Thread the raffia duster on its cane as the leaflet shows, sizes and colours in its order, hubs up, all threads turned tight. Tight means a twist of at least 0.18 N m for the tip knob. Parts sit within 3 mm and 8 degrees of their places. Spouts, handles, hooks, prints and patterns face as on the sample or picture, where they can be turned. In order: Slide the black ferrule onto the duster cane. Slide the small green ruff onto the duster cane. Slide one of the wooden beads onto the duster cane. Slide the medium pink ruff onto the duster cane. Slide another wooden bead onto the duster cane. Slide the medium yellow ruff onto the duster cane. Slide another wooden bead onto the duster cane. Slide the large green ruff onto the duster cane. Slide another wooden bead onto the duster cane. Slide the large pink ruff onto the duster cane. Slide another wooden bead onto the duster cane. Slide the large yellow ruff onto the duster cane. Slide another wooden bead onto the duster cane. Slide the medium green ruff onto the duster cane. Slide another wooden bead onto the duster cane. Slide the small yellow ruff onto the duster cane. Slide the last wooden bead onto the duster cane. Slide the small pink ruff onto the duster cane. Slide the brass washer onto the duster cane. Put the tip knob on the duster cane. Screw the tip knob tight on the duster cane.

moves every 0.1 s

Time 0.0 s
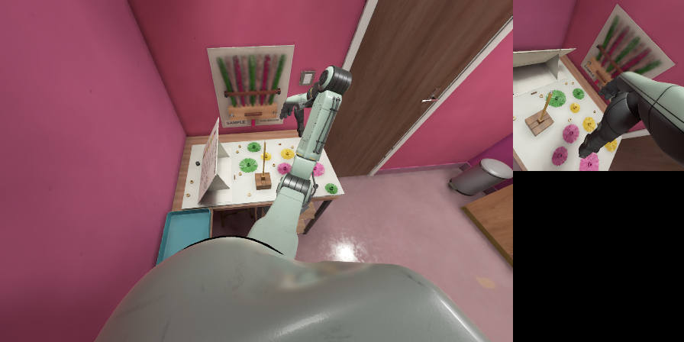C553 R537616401500600500456500590115t519487648i527625649m505626650r484626645e528618320 E473553

hold
Rm500498500
Ri497500500m500477498r500488501
Ri495500500m501448482r500451492
Ri493500499m502436455r502430465
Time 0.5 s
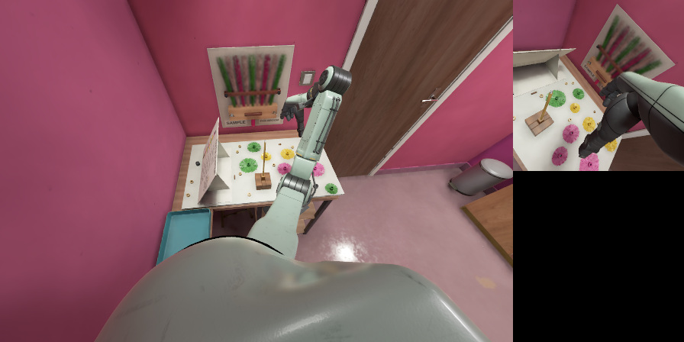C553 R537616401500600500456500590105t519487648i525625649m505598646r484606646e528618320 E473553

Rm502454450r503441438
Rm502481465r503473445
hold
Rm500498492r500500491
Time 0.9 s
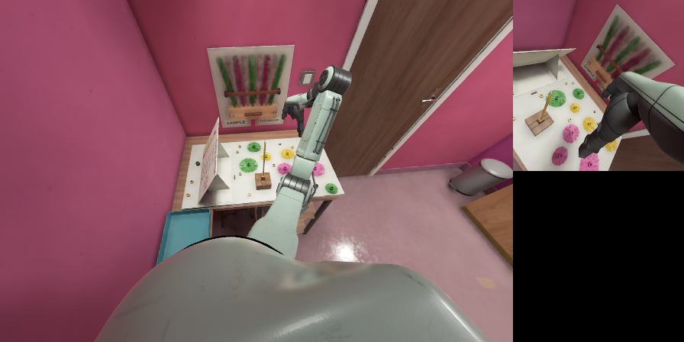C553 R537616401500600500456500590081t520487647i520621650m508553595r486548581e528618320 E473553

Ri500501500m500500494
R503505499500503501500t500503501i500497500m500500496
R507513497499507501500t500507501i500494500
R511521495499511502500t500510501i500491500
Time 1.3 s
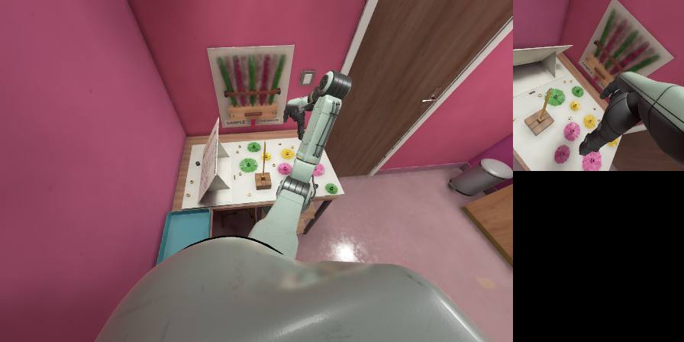C553 R539620400499600499463500593073t520492649i520615650m508553590r487548580e528620319 E473553

R515527494499515504500t500511500i500490500
R518532493499517504500t500510500i500490500
R519533493499518504500t500510500i500490498
R517533492499518504500t500510500i500490492
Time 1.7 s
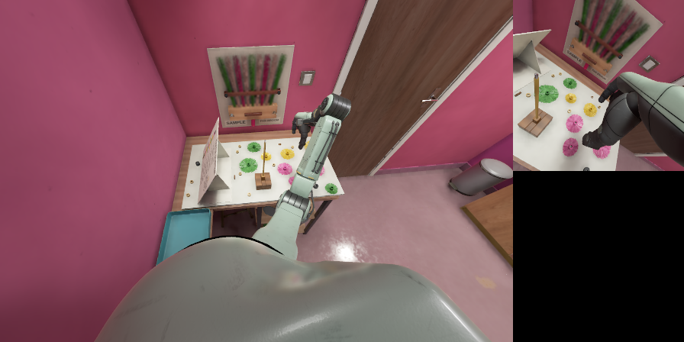C553 R546634397491600499488500599053t520505649i520602649m508553590r487548580e528630311 E473553

R517532492500518504500t500510495i501490486
R518532493500518504500t501511488i502491483
R518533493500517503500t501510484i501494491
R517533492501518503500t501507487i501496495
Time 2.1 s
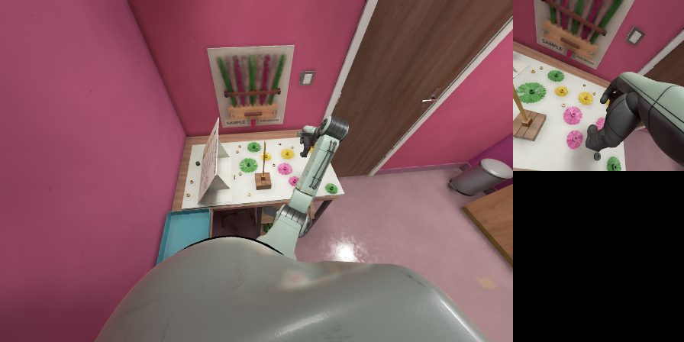C553 R554648394485599502516500599032t521520635i522590632m508553590r487548580e526639302 E473553

R517533492501518504500t501505491i501497498
R517533493501518504500t501505495
R517532493502518503500t500503498i500498499m500500499
R518532492502518503500t501508498i501492497m500500497r500501497
